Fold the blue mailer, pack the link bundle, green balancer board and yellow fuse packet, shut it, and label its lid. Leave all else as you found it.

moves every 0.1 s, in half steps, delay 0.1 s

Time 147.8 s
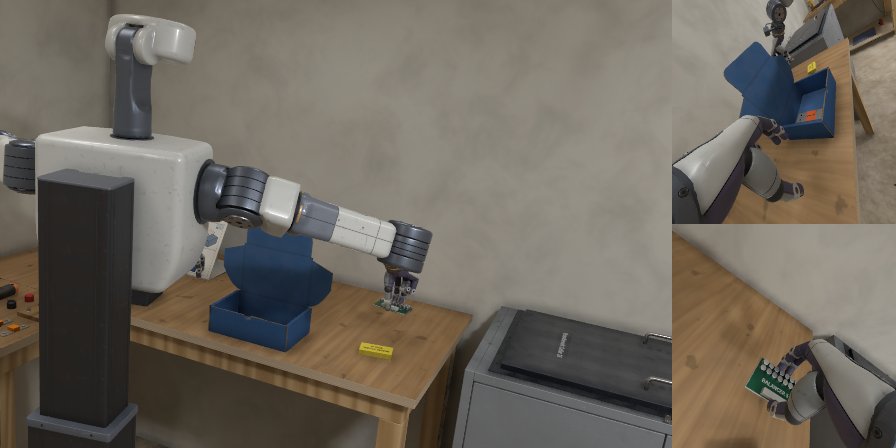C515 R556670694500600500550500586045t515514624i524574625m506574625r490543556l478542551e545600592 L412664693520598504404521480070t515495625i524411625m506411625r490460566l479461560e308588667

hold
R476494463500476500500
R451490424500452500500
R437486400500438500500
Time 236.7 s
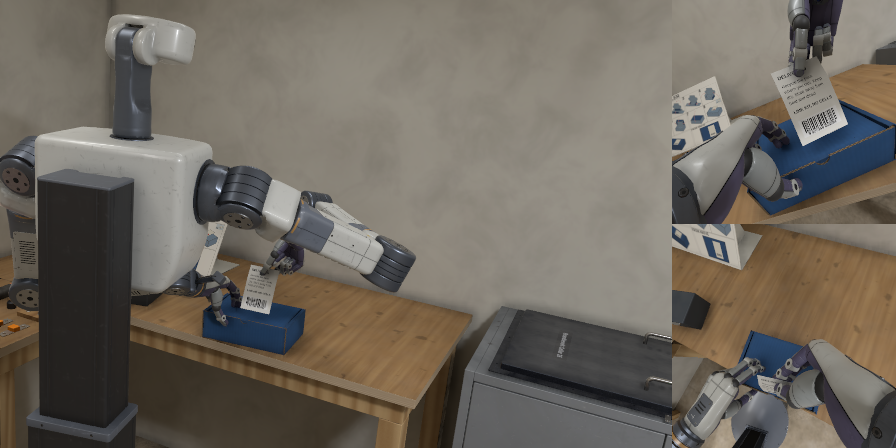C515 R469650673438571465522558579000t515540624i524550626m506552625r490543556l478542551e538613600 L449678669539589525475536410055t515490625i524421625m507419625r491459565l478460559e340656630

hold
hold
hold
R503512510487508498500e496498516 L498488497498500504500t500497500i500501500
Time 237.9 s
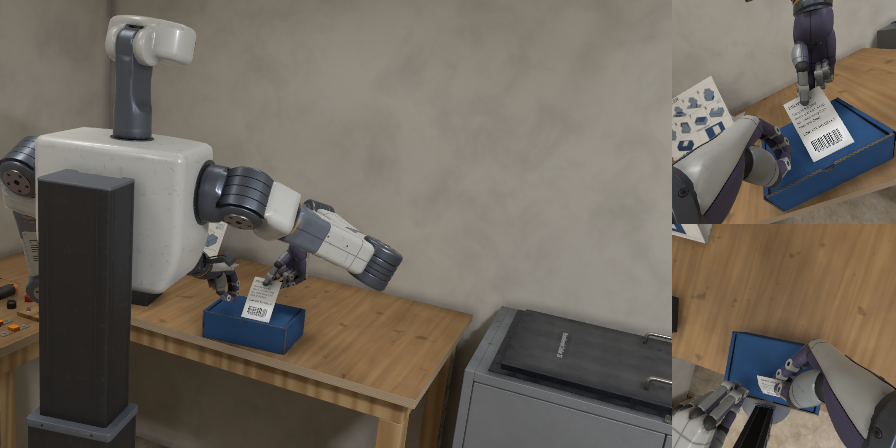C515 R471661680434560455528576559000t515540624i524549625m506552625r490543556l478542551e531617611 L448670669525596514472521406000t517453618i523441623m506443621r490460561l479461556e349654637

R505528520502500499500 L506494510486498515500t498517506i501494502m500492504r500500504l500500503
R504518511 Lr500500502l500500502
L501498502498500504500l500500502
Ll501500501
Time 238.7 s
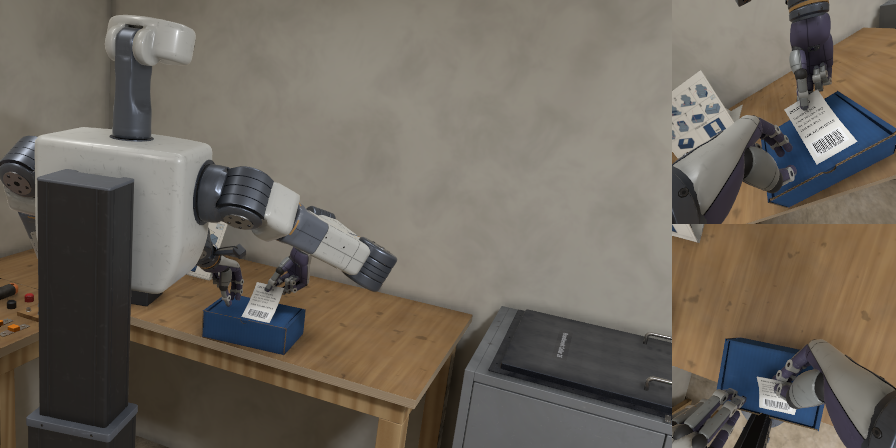C515 R472665683434561456529575560000t515539624i524548625m506552625r490543556l478542551e529618612 L449669670517598508471513405020t515470624i524436625m506435625r490460566l479461559e354652639

R501520502508500498500t504515494i498495498 L553500495493498520500e579480516
R501518502508500498500 L551502496494498517500e571470526
R499514503506500499500 L550504494496498514500e562466531
R499510503 L545508494498498508500e549466529
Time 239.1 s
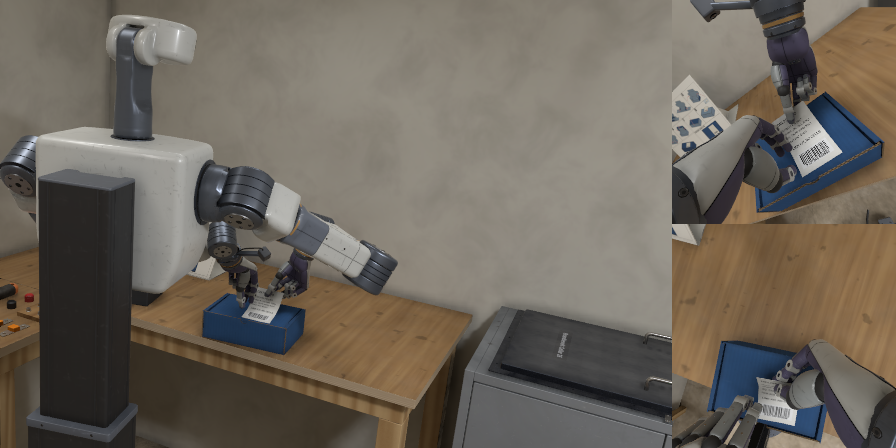C515 R472670684435564459529571564000t514539624i523548625m506552625r490543556l478542551e529620611 L460669669503600504472504404020t515470624i524436625m506435625r490460566l479461559e371647644

R501506502502500499500 L542512492e537470524
R500502500 L534516491e527474522
L522520494e514484515
L511522498e504490511
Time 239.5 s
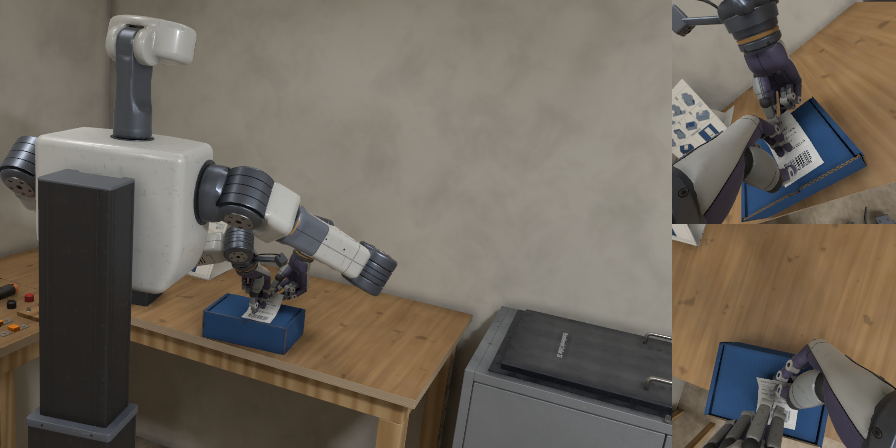C515 R472670684435565459530570565000t514539624i523548625m506551625r490543556l478542551e529620611 L467672668501600503472504404020t515470624i524436625m506435625r490460566l479461559e377642648

L504524500e499492510
L502522499e498494508
hold
L498512501
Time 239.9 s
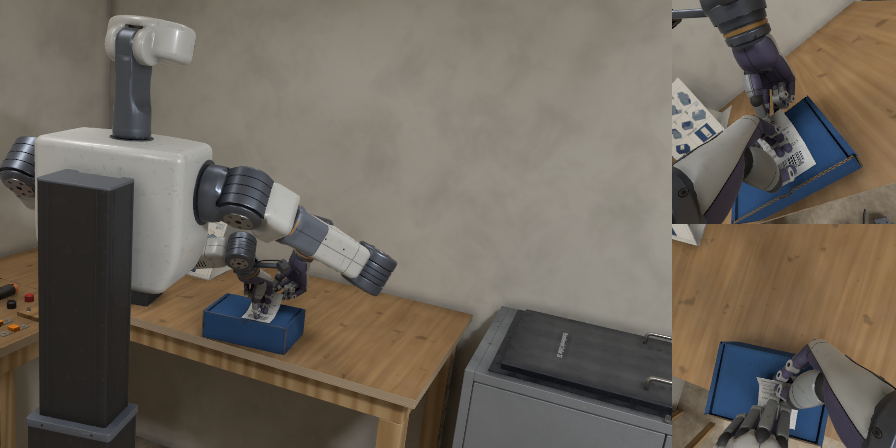C515 R472670684435565459530570565000t514539624i523548625m506551625r490543556l478542551e529620611 L468675668502600504472504404019t515470624i523437625m506436625r490460566l479461559e377640650

Li501498501
Lt500501501
Rt503514496i499496499m500495498 Li501497502
R501500502503500501500t501506498i500498499m500498499 Lm501499501
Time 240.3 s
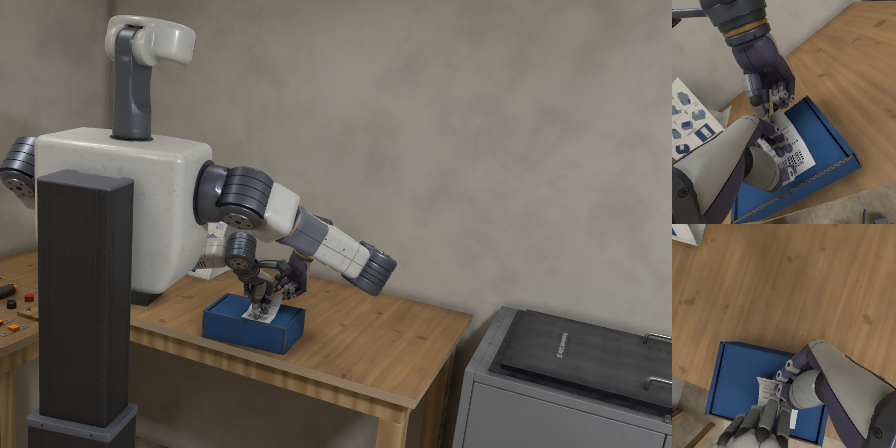C515 R472670684435565460530570565000t514539624i523548625m506552625r490543556l478542551e529620611 L468675668502600504472504404018t515470624i523438625m506436625r490460566l479461559e377640650

R502500503506500499500t500499500i500501500m500501500 L498510501499500503500i501496501
R501498506508500498500t500496500i500502500m500502500 L498512501t500502500i501495501
R502498508508500498500t500499500i499500500m500500499 Li501494501m500499501
R502498508510500497500t500498500i500501501m500502500 Lm500498501
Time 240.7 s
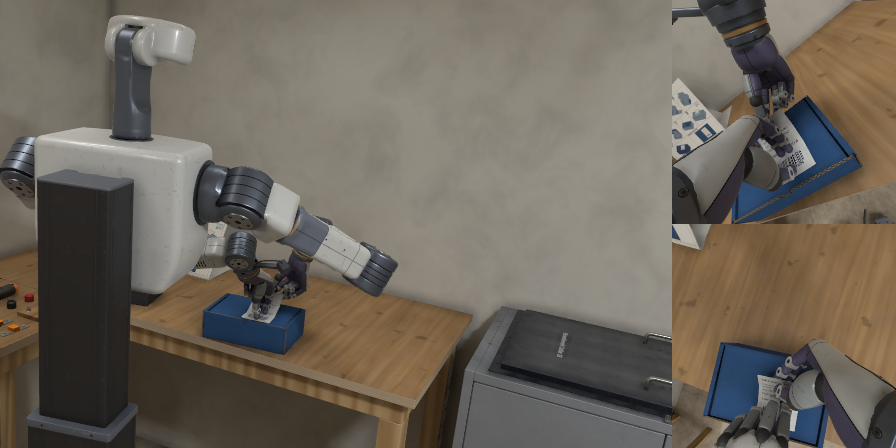C515 R472670684436567462530567568000t514537624i524551626m506553625r490543556l478542551e530620609 L468675667502600504472504404018t515470624i524438625m507436625r490460566l479461559e377640650

R505496509510500497500t500497500i500503500m500504500
R503496510509500499500t500492500i501515500m500510500r500498504l501498502 Li501494502
R503498510509502499500t501500500i501512500m500503500r500499504l501498503
R502498508508502498500t501494500i499518496m500508500r500497504l500498506 Li501494501
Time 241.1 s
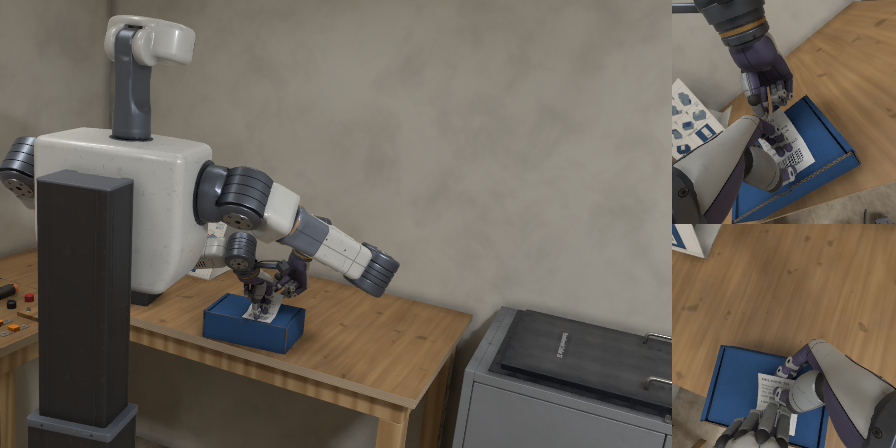C515 R473670685437570467531562572012t515533624i524559626m506560625r490542559l479540553e531620608 L468675668502600504472505404022t515471624i524435626m507435626r490460566l479461559e377640650

R504498507508500498500t500494500i499516496r500499505l500499505 Li500496500m499500500
R502496508506500499500t500494500i499515497r500499505 Lt500499500i500498500
Rt500495501i500506500m500503501r500500505 Lm499501500
Ri501494503l501500502 Li500503500
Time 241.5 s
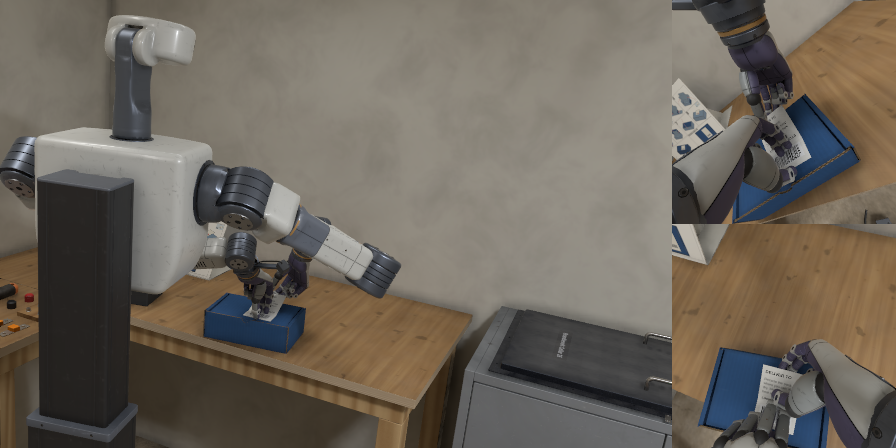C515 R473670686438573469532559574026t515529624i523576623m506565625r490540565l478539558e531620607 L468675668502600505472505404024t515471625i524430626m506435626r490460566l479461559e377640650

R502500503t500496501i501491503 Li500504500
Li500505500
R500500500i500496500m501502499 Li500506499m501500499
R498500492m500500499
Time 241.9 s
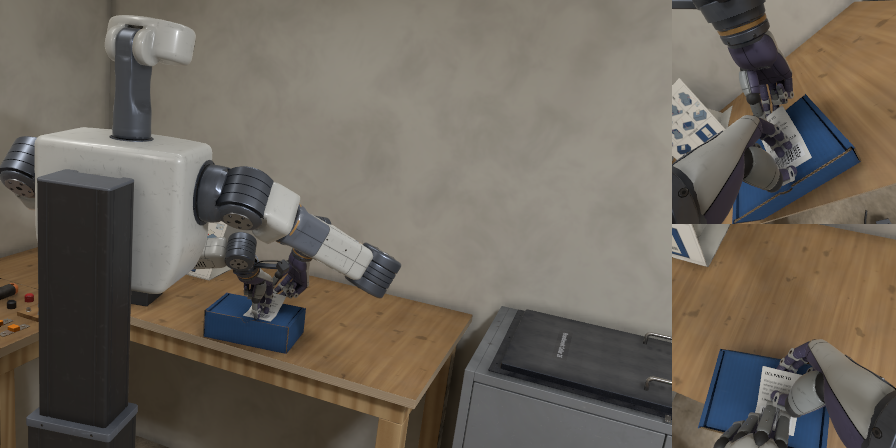C515 R473669687438573470533559574024t515528624i524567625m506567626r490540567l479539559e531620607 L468675668502600505472505404022t515471625i524432626m506436625r490460566l479461559e377640650

R497498488r500500499 Li499506499
Rt500496500 L499510498i499506499m501498501
Rt499494501 Li499506499
R498502497t499492501 Li499506498m500497501
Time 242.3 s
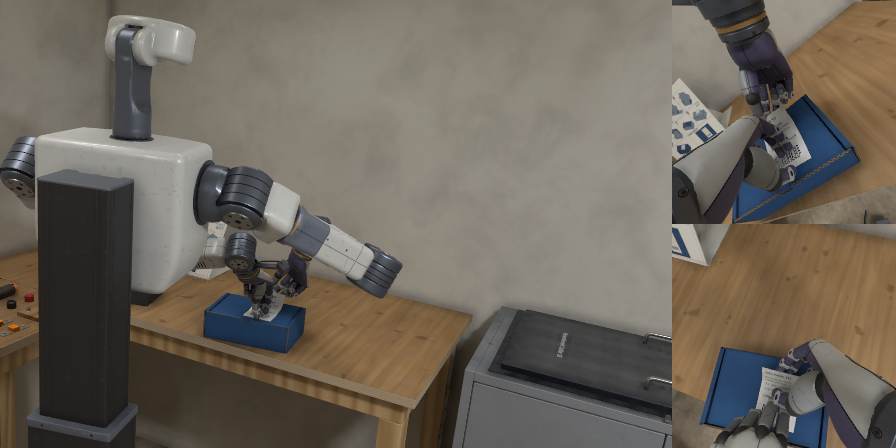C515 R473669685438573470533558574021t515531623i524566625m506567625r490540566l479539559e532620606 L468675668502600505472505404019t515470624i524435626m507437625r490460566l479461559e377640650

Rt499491501 Lt500501500m500497500
Rm500499500 Lt500505500i500498499m500494500
Rt499491502 L496498498502498499500t500515500i500487501m500484500e500494507
R498502497500498500500t499490502i500501500 L494484490508494498500t501517500m500482500e500484516
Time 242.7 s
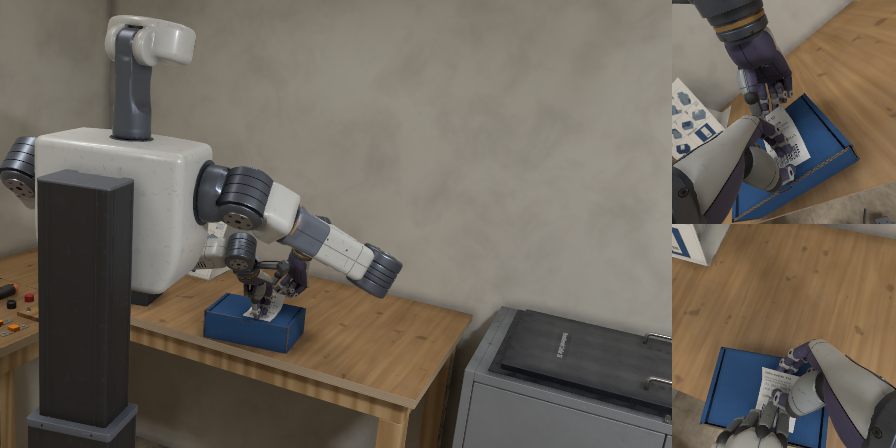C515 R473669685438573470533558574022t516530623i524566625m506567625r490540566l479539559e532620606 L467675667502600504472505404023t515472624i524435624m506434625r490460566l479461559e377640650

R496504493500496500500t498490502 L489476481516494495500t501516500i500491501m500484500e495488515
R492504491500494500500t497491501 L484478472523498491500t500512500m500488500e487500505
R493502492500494500500t497494501 L480492470528500488500t500503501i500496500m500491500e477512497
R494500497500494500500t499500500 L478500471531500486500t499497501m500498500e475522485
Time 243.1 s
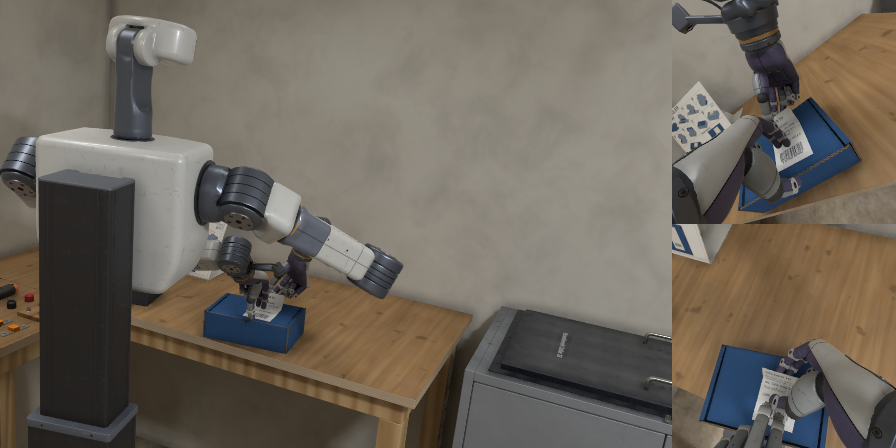C515 R472669684439573468530558575031t514521625i524567625m506566625r490540566l479539559e532620606 L465672663507598519476520405052t515488624i523425625m506416625r490460566l479461559e375640652

R495500499t501505499 L483510482534500487500m500505501e475530473
Rt501507499 L488518488535502489500m500507501e478528474
L491522496536502490500m500506500e485518483
Rm501501501 L492522498535500489500t500499500e489510490
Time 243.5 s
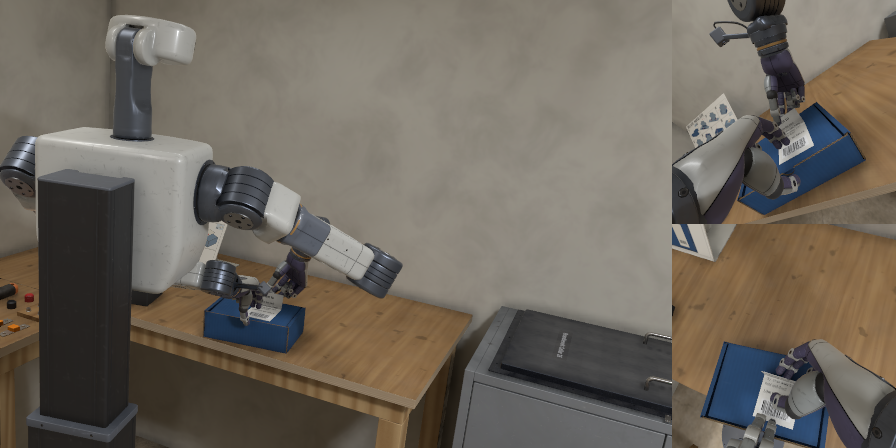C515 R472669684439573467529558576025t515526624i524567625m506566625r490540566l479539559e532620606 L462674661515590541478544413047t515484625i523423625m506422625r490460566l479461559e371645648

L495516499525500492500
hold
hold
hold
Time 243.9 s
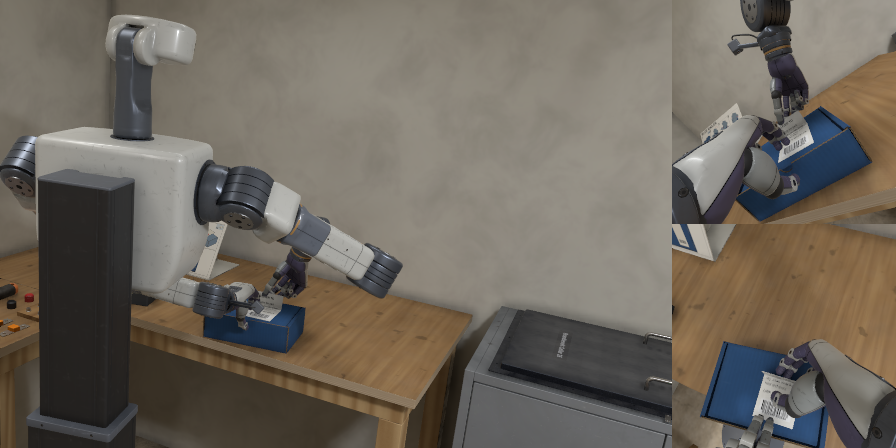C515 R472669684439573467529559576025t515527624i524567625m507567626r490540566l479539559e532620606 L462676661518584551479554419045t515483625i523423625m506423625r490460566l479461559e370645647

hold
Rm499500499
hold
R501500497
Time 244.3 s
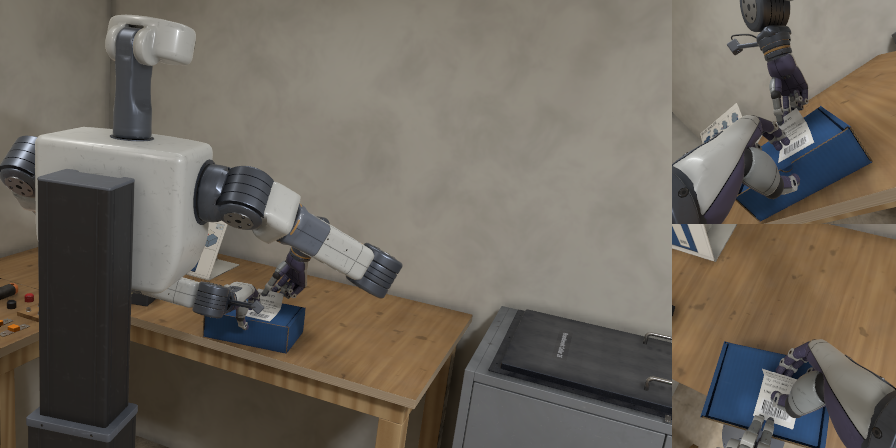C515 R472669684439573467529559576025t515527624i524567625m506567625r490540566l479539559e532620606 L462676661518584551479554419045t515483625i523423625m506423625r490460566l479461559e370645647

hold
hold
hold
L503508501
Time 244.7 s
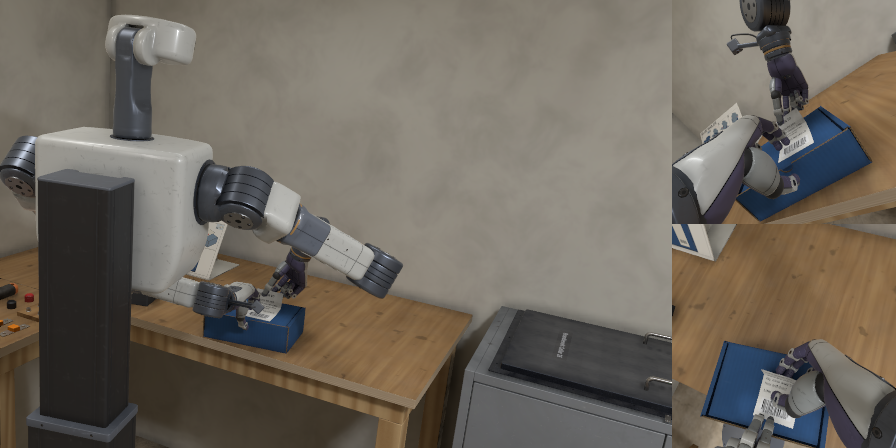C515 R472669684439573467529558576025t515527624i524567625m506567625r490540566l479539559e532620606 L462676661518584551479554419045t515483625i523423625m506423625r490460566l479461559e370645647

L506518503500498500500e502514483
L509522504501498502500e504518475
R500500500502500499500 L506520503501498502500e504518475
R500500500512500497500 L505512501501498502500
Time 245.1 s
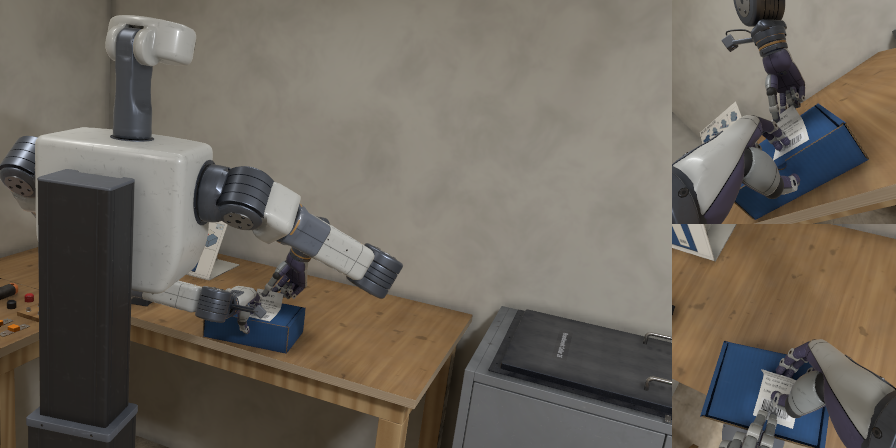C515 R472669684440573467529558576025t515527624i524567625m506567625r490540566l479539559e532620606 L463679662517584552480554418045t515483625i523423625m506423625r490460566l479461559e370648643

R499502498524500493500
R500502496530500492500 Lm500501501
R500504496533500492500
R500504500533500492500
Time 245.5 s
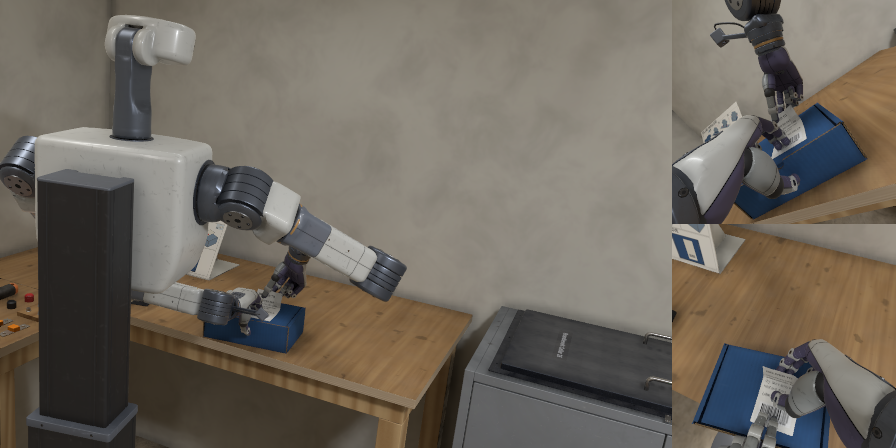C515 R472670684444580482532542585025t515527624i524567625m506567625r490540566l479539559e535620600 L463680662516584552480555419046t515483625i523423625m506422625r490460566l479461559e371648642

R501506502531500493500
R502506503531500493500
R502508503531500493500 Lm501502500
R499504503520500495500
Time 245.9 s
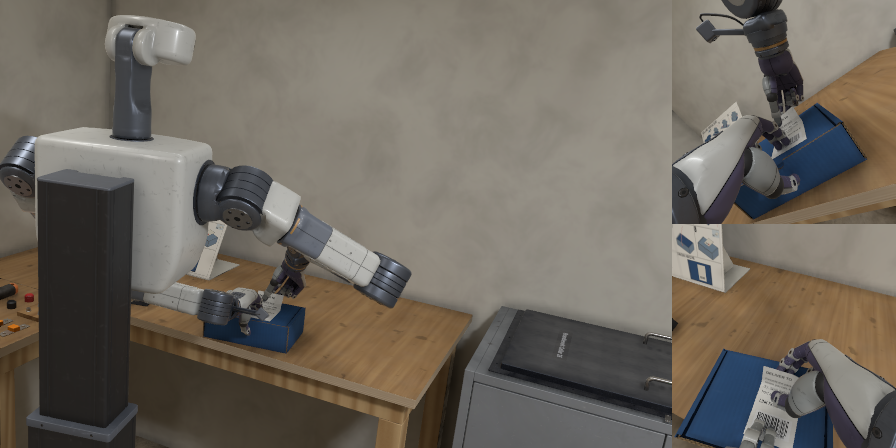C515 R472671685448585499533521592025t515527624i524567625m506567625r490540566l479539559e536621593 L463680662516584552480555419046t515483625i523423625m506422625r490460566l479461559e371648642

hold
hold
hold
Lm500503500
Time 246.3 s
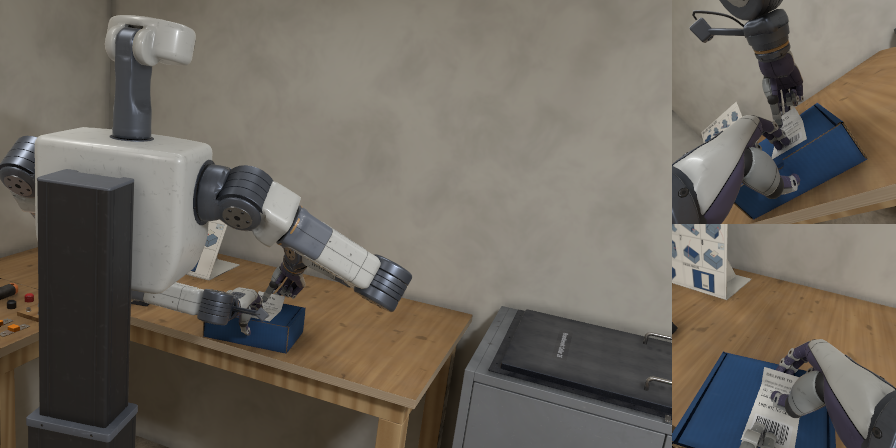C515 R472671685449586502533517593025t515527624i524567625m506567625r490540566l479539559e536621592 L463680662516584552480555419046t515483625i523423625m507422625r490460566l479461559e371648642

hold
R503500505504500500500
R503500510508500498500
R504502511511500498500
R502502511509500499500
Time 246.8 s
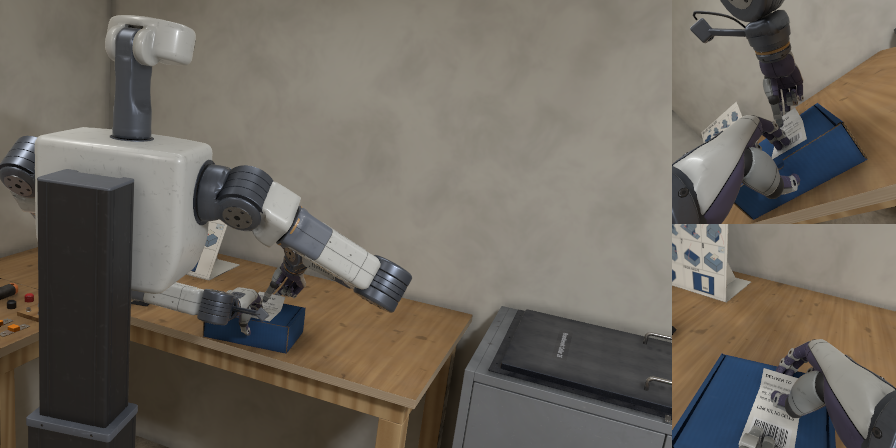C515 R472671687449586506533513593025t515527624i524567625m506567625r490540566l479539559e536622592 L463680662516584553480555419046t515483625i523423625m507423625r490460566l479461559e371648642

hold
hold
R501500502 Lm500503500
hold
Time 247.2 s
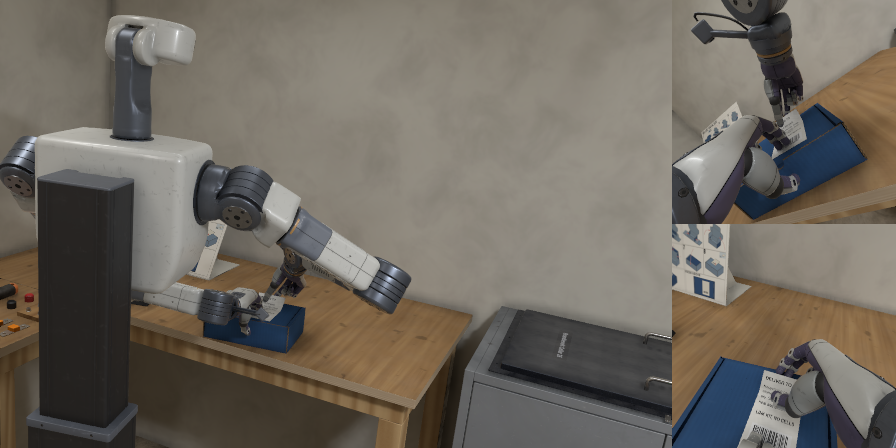C515 R472671687449586508533511594025t515527624i524567625m506567625r490540566l479539559e536622591 L463680662516584553480555419046t515483625i523423625m507423625r490460566l479461559e371648642

hold
Lm500504500
R501500502
R504498511
R506496522502500499500t500494500i500506500m500506500 Lt500497500i500504500m500502500
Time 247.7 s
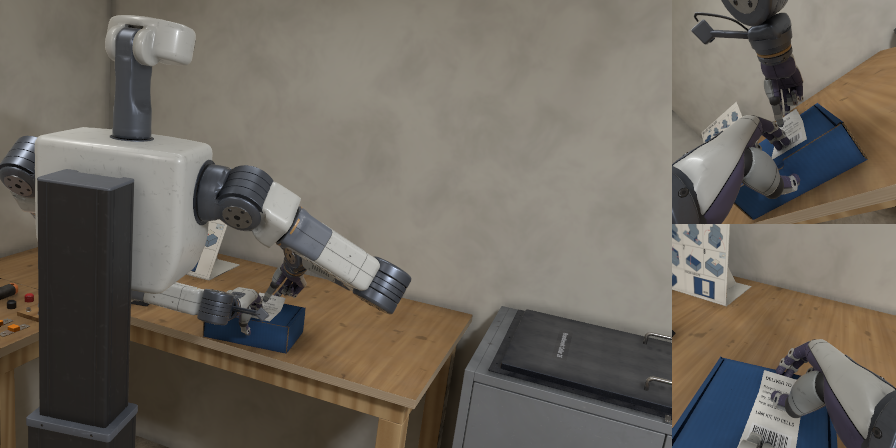C515 R472671688449586508533511594025t515527624i524567625m506567625r490540566l479539559e536622592 L463679662516584553480555419046t515483625i523423625m506423626r490460566l479461559e371648642

R507496528501496497500t500482500i500518500m500518500 Lt501492499m500505499r500500499e494504494
R507498528501490497500i500516500 L499502503496500500500r500500498l500500498
R506500529501474495500 L500498500492500502500m500504499r500500497e493510488
R505504527503458489500 L500492500488500503500l500500498e495510487
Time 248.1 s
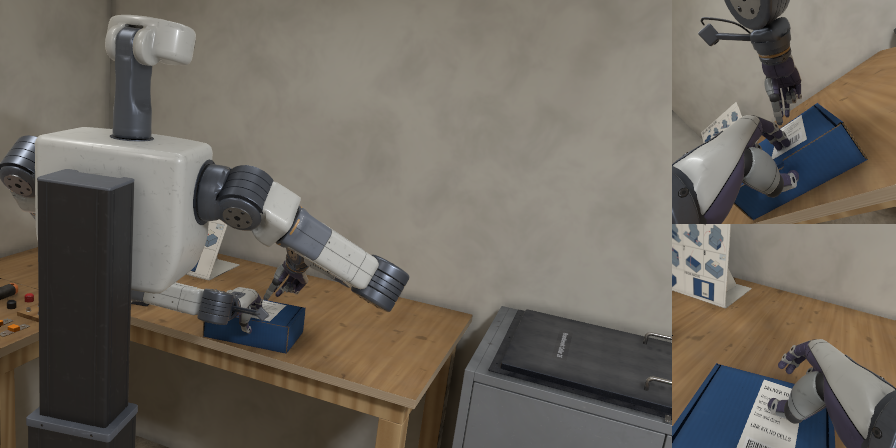C515 R474670692450587507531510595053t515513625i524581625m506582625r490540566l479539559e535622595 L463679662516584552480554418037t516477624i523426625m506423625r490460565l479461559e371649641

R505504527504446486500 L500488500486500504500t499504501m500503500r500500502l500500502e497508490
R505504525505442485500 L501484502484500505500r500500502l500500502
R503504526506440487500 L501484502484500505500r500500502
R503504526505440485500 L501482502484500505500
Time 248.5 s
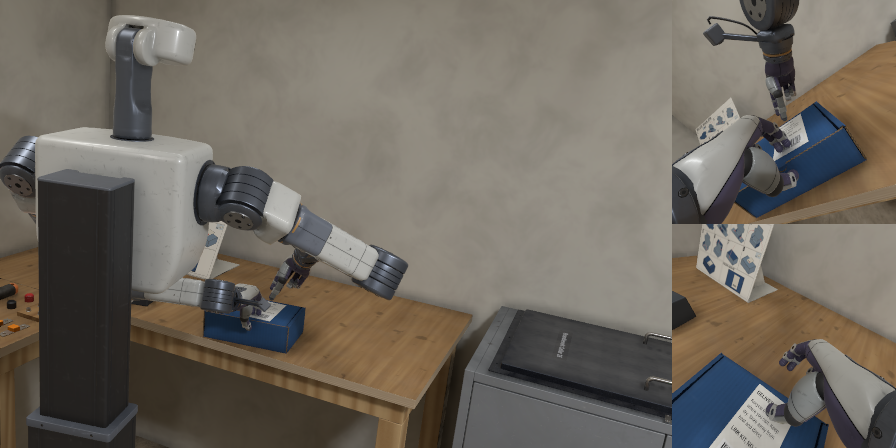C515 R475672697459591492494506600060t515509624i524584625m506585625r490540566l479539559e534618605 L463677662514589543479545413037t515479625i523427625m507427625r490460565l478461559e370650640

R502504524505440485500 L501484502486500504500e507490512
R501506522505440485500 L501482502486500504500e511484519
R502506524505440485500 L501482502486500504500e512482521
R501506525505440485500 L500484500484500505500e511484519
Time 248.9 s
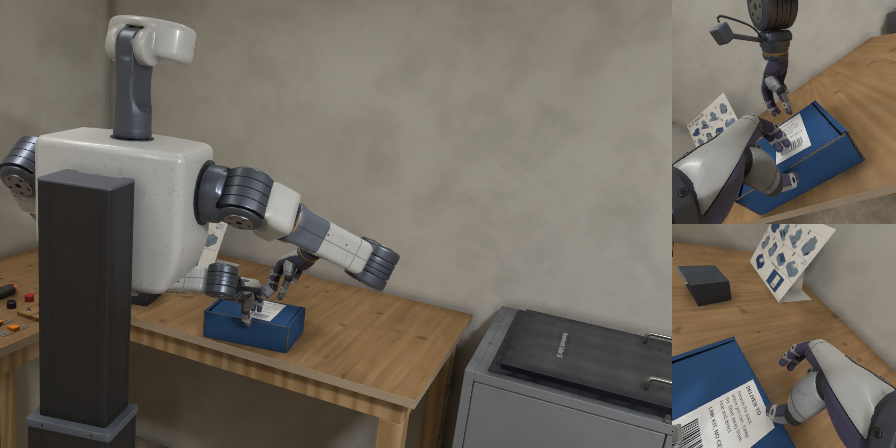C515 R476673702473594481455506589060t515509624i524584625m506585625r490540566l479539559e528617616 L464674662511594534478535409038t515480625i523427625m507427625r490460566l478461559e372648643

R501508522504440486500 L501486502485500506500e513488514
R498512517503440489500t500497500i500503500m500503500 L503486505485498506500t500494500i500505500m500505500e512490509
R497518506502442496500 L508490514484498505500e514486513
R494528494500446504500 L510496522482500506500t500494500i500505500m500505500e514480520
